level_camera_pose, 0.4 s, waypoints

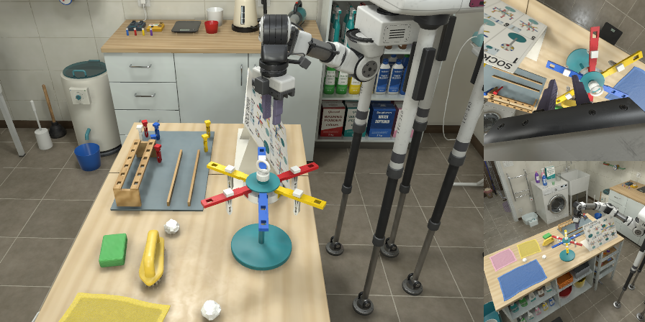R 72 526 965, -1 100 -1, 59 0 -81, 30. Base. Camera 1741, 0 57 82, 100 1 0
R518631491499600499559500419030 B500500500

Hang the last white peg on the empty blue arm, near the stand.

R518631491499600500559500419030 B490423523
